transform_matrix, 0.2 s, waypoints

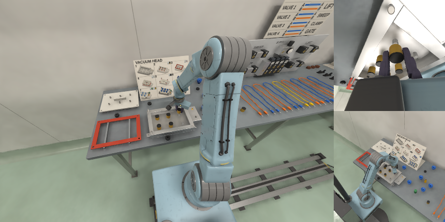R 499 -10 67, 1 0 -100, -69 -73 -1, 27. Base. Camera 17 168 624, 65 -14 -75, -21 -98 0
matrix: 0.727 -0.687 0.006 0.499 -0.687 -0.727 0.005 -0.010 0.001 -0.007 -1.000 0.067; gripper: 0.027
base: 0.000 0.000 0.000

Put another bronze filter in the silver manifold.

matrix: 0.727 -0.687 0.006 0.498 -0.687 -0.727 0.005 -0.011 0.001 -0.007 -1.000 0.060; gripper: 0.017
